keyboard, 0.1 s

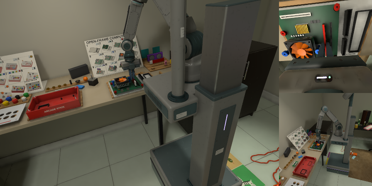R -100 482 989, 0 100 1, 94 0 33, 5. Base. Camera 544, -6 52 85, 99 11 0

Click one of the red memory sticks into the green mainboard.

> z15
